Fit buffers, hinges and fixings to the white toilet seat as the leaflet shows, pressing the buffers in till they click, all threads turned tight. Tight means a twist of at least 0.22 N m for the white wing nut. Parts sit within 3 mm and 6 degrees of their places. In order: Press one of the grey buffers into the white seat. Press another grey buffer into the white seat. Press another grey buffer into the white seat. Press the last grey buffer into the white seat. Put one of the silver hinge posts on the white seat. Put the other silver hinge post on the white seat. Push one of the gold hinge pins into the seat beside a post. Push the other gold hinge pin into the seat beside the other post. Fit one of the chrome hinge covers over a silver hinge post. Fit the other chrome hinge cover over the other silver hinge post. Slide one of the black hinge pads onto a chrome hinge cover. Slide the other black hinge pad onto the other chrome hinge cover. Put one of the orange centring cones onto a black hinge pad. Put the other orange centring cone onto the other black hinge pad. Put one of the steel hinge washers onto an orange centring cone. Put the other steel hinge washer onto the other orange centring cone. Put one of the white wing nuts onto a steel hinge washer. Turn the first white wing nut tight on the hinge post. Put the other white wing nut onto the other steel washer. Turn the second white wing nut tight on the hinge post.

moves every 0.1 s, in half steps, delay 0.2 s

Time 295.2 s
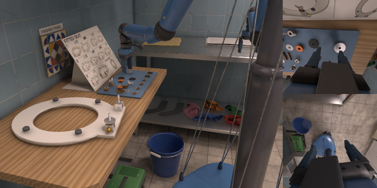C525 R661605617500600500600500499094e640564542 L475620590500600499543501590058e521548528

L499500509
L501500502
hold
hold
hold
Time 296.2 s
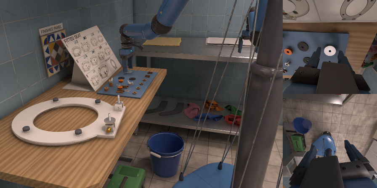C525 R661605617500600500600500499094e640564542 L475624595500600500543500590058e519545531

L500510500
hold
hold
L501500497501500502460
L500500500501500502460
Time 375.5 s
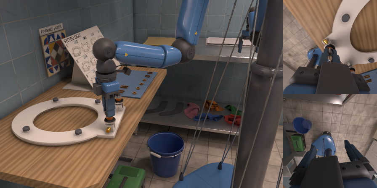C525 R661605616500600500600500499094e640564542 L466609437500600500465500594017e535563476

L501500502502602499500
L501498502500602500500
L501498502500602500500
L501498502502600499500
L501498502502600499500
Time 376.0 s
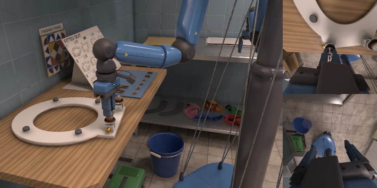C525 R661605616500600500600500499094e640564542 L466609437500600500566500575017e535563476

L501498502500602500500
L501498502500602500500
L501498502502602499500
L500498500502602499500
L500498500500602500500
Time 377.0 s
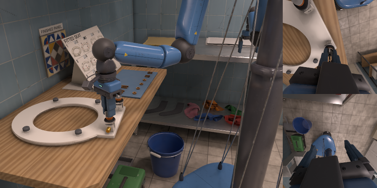C525 R661605616500600500600500499094e640564542 L466609437500600500565500424017e535562476

hold
hold
hold
hold
L500500500500454500500
L500500500500410500500
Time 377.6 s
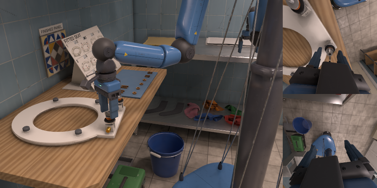C525 R661605616500600500600500499094e640564542 L466609437500600500568500426053e535562476

L500500500500396500500
L500500500500396500500
L500500500500396500500
L500500500500394500500
L500498500500394500500
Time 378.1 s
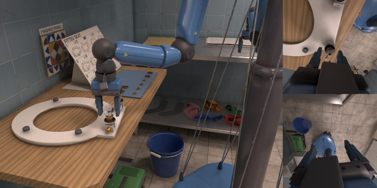C525 R661605617500600500600500499094e640564542 L466609437500600500599500517053e535562476

L500498500500396500500
L500500500500396500500
L500500500500394500500
L502500499500394500500
L502500499500396500500
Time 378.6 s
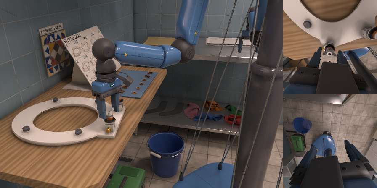C525 R661605617500600500600500499094e640564542 L466609437500600500537500593053e535562476

L500500500500396500500
L500498500500394500500
L500498500500394500500
L500500500501396502500
L500500500501396502500
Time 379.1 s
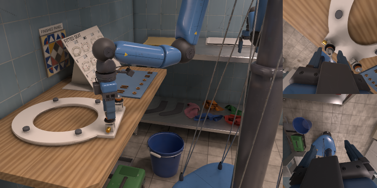C525 R661605616500600500600500499094e640564542 L466609437500600500449500586053e535562476

L500500500502394499500
L500500500502394499500
L500500500500396500500
L500500500500396500500
L500498500500394500500
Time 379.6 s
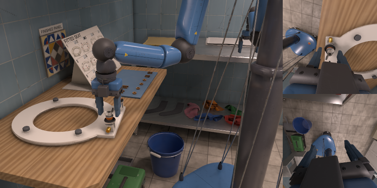C525 R661605616500600500600500499094e640564542 L466609437500600500400500503053e535562476

L500498500500394500500
L500500500500396500500
L500500500500396500500
L500500500500396500500
L500500500500394500500
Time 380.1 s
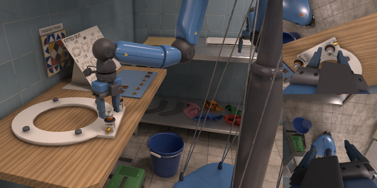C525 R661605617500600500600500499094e640564542 L466609437500600500445500417053e535562476

L500500500500402500500
L500498500500440500500
hold
L500500500
L500500500500500500460
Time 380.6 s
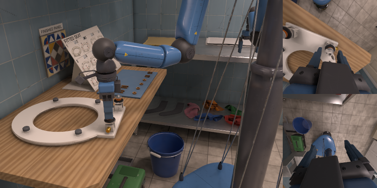C525 R661605617500600500600500499094e640564542 L466609437500600500509500400053e535562476

L500500500500500500460
L500500500500500500460
hold
hold
L500500500500500500463
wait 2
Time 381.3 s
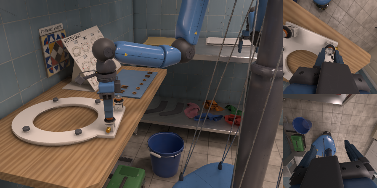C525 R661605616500600500600500499094e640564542 L466609437500600500509500400016e535562476

hold
hold
L501500502500508500500
L500500500500546500500
L500500500502586499500
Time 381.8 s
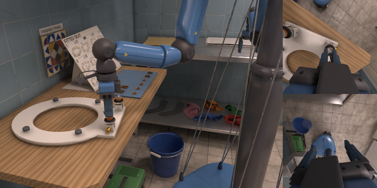C525 R661605616500600500600500499094e640564542 L466609437500600500508500400016e535562476

L501500502502602499500
L501500502500604500500
L501500502500604500500
L501498502500606500500
L501498502500606500500
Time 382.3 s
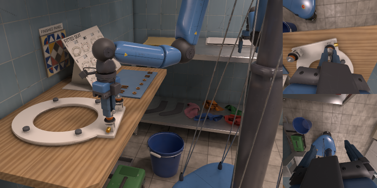C525 R661605616500600500600500499094e640564542 L466609437500600500432500427016e535562476

L500498500502606499500
L500498500502606499500
L501498502500606500500
L501498502500604500500
L501498502500604500500
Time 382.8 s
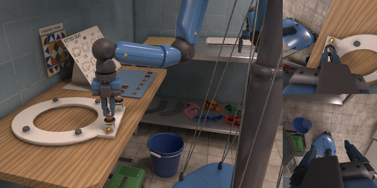C525 R661605616500600500600500499094e640564542 L466609437500600500402500520016e535562476

L501498502500606500500
L501498502500606500500
L500498500502606499500
L500498500502604499500
L501498502500604500500
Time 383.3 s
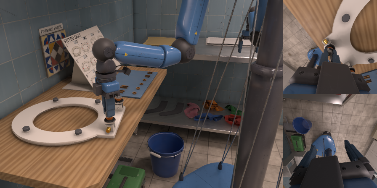C525 R661605616500600500600500499094e640564542 L466609437500600500465500594016e535562476

L501498502500606500500
L501498502500606500500
L501498502500606500500
L501498502500606500500
L501498502502606499500
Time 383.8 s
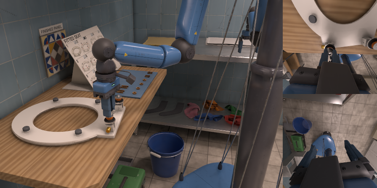C525 R661605616500600500600500499094e640564542 L466609437500600500561500579016e535563476

L501498502502606499500
L501498502500604500500
L501498502501604502500
L501498502502606499500
L501498502500606500500
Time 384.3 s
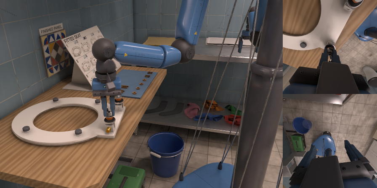C525 R661605616500600500600500499094e640564542 L466609437500600500598500480016e535563476

L501498502500598500536
L501498502502560499500
L501498502502520499500
hold
hold
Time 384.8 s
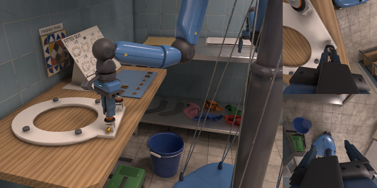C525 R661605616500600500600500499094e640564542 L466609437500600500563500423037e535562476

hold
hold
hold
L501500497500488500500
L501500497500472500500
L499500498500440500500
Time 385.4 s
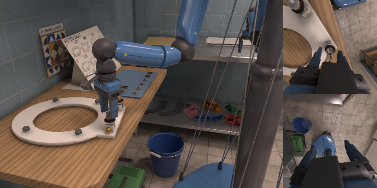C525 R661605616500600500600500499094e640564542 L466609437500600500565500424052e535562476

L499500498500408500500
L500500500500394500500
L500498500500392500500
L500498500500394500500
L502500499500392500500
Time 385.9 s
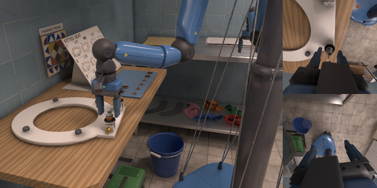C525 R661605616500600500600500499094e640564542 L466609437500600500599500488052e535562476

L502500499500392500500
L500500500500394500500
L500500500500392500500
L500500500500392500500
L500498500502394499500
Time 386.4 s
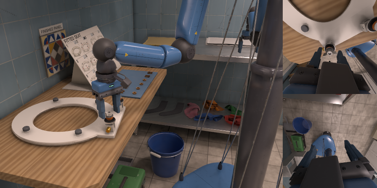C525 R661605617500600500600500499094e640564542 L466609437500600500561500579052e535563476

L500498500502394499500
L500500500500392500500
L500500500500392500500
L500500500500392500500
L500500500500392500500
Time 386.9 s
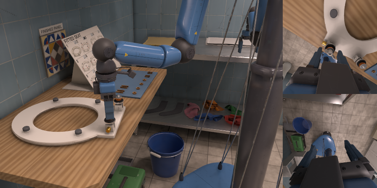C525 R661605616500600500600500499094e640564542 L466609437500600500463500593052e535562476

L500500500500394500500
L500500500500394500500
L500498500500392500500
L500498500502392499500
L500500500500394500500
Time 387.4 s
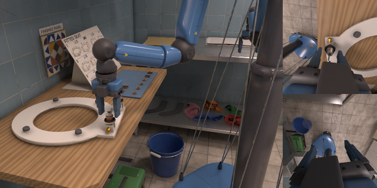C525 R661605617500600500600500499094e640564542 L466609437500600500401500515052e535562476

L500500500500394500500
L500500500500392500500
L500500500500392500500
L500500500500392500500
L500498500500394500500
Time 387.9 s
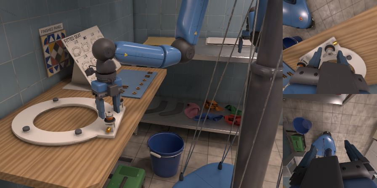C525 R661605617500600500600500499094e640564542 L466609437500600500437500422052e535562476

L500498500500394500500
L500500500500400500500
L500500500500438500500
hold
L500500500500496500500
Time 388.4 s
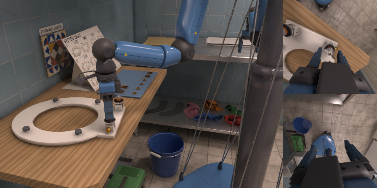C525 R661605616500600500600500499094e640564542 L466609437500600500527500404052e535562476

L500500500500500500460
L500500500500500500460
L502500499500500500460
hold
L500498500
L500498500500500500464
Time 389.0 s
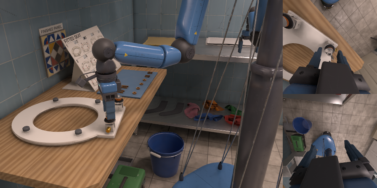C525 R661605617500600500600500499094e640564542 L466609437500600500531500405044e535562476

hold
hold
L500500500500508500500
L500500500500544500500
L499500498498582501500
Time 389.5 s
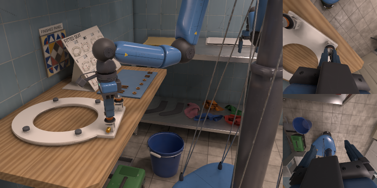C525 R661605617500600500600500499094e640564542 L466609437500600501529501404016e535562476

L500500500498600501500
L500500500500602500500
L500500500500602500500
L500500500501602502500
L500500500501602502500
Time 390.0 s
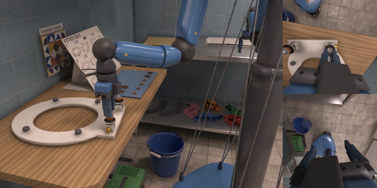C525 R661605616500600500600500499094e640564542 L466609437500600500452500413016e535562476

L500500500500602500500
L500500500500602500500
L500500500500602500500
L501500502500602500500
L501500502500602500500
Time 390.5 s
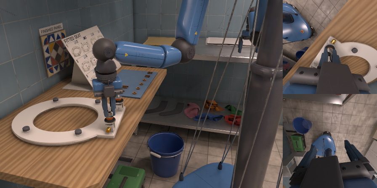C525 R661605616500600500600500499094e640564542 L466609437500600500400500492016e535562476

L501500502500602500500
L501500502502602499500
L501500502501602497500
L503500501499602498500
L503500501500604500500
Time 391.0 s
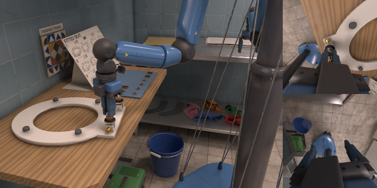C525 R661605616500600500600500499094e640564542 L466609437499600500438499578016e535562476

L503498501500602500500
L502498499499602498500
L502498499499602498500
L502498499499602498500
L502498499499602498500
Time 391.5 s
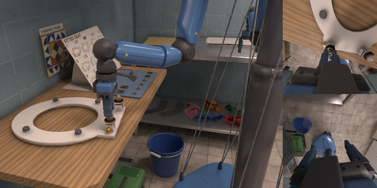C525 R661605616500600500600500499094e640564542 L466609437499600500541500591016e535563476

L502498499499602498500
L502498499500602500500
L502498499500602500500
L502498499498602501500
L501498497498602501500
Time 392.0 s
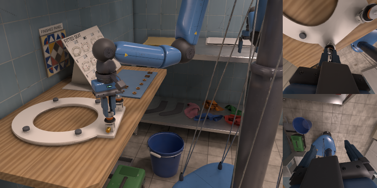C525 R661605617500600500600500499094e640564542 L466609437499600501599500517016e535562476

L501498497497602499500
L499498498497602499500
L499498498500596500536
L501498497500560500500
hold
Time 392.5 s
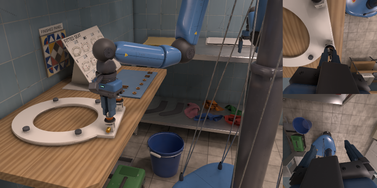C525 R661605617500600500600500499094e640564542 L466609437500600500576500435016e535562476

hold
hold
hold
hold
hold
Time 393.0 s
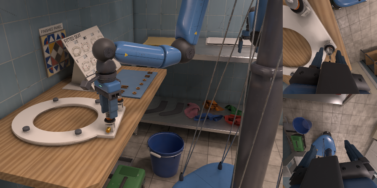C525 R661605616500600500600500499094e640564542 L466609437500600500564500423052e535562476

hold
hold
L499500503500488500500
L499500503500472500500
L499500503500440500500
L498500501500410500500
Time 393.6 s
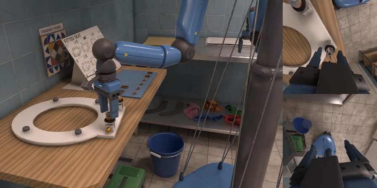C525 R661605616500600500600500499094e640564542 L466609437500600500571500430052e535562476

L500500500500396500500
L500498500500394500500
L500498500500394500500
L500500500500394500500
L500500500500394500500
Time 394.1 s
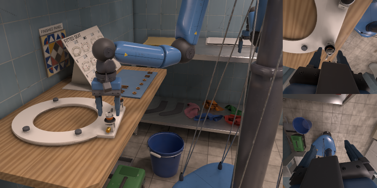C525 R661605617500600500600500499094e640564542 L466609437500600500598500518052e535562476

L500500500500394500500
L500500500500394500500
L500500500502394499500
L500500500502394499500
L500498500500394500500
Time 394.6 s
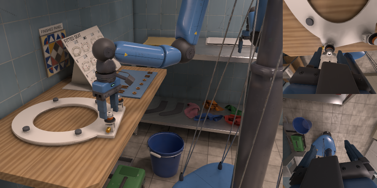C525 R661605617500600500600500499094e640564542 L466609437500600500536500593052e535562476

L502498499500394500500
L502500499500394500500
L500500500500394500500
L500500500500394500500
L500500500500394500500
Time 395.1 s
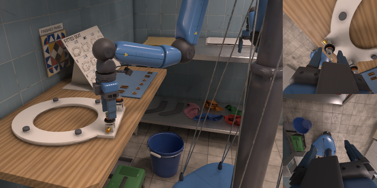C525 R661605617500600500600500499094e640564542 L466609437500600500439500579052e535562476

L500500500500394500500
L500500500500394500500
L500498500500394500500
L500498500500394500500
L500500500501394502500
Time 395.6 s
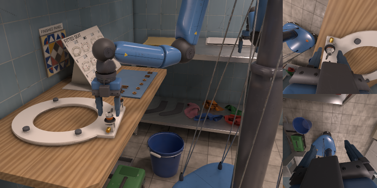C525 R661605617500600500600500499094e640564542 L466609437500600500402500479052e535562476

L500500500501392502500
L500500500502392499500
L500500500502394499500
L500500500500394500500
L500498500500394500500
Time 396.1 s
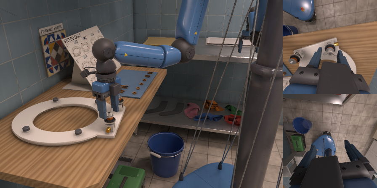C525 R661605617500600500600500499094e640564542 L466609437500600501459501409052e535562476

L500498500500402500500
L500500500500440500500
L500500500500480500500
hold
L500500500500500500460
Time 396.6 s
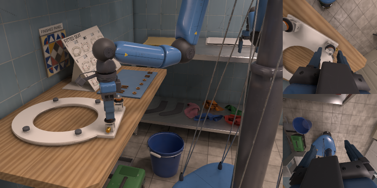C525 R661605617500600500600500499094e640564542 L466609437500600500525501403052e535562476

L500500500500500500460
L500500500500500500460
hold
L500498500500500500462
hold
L500500500
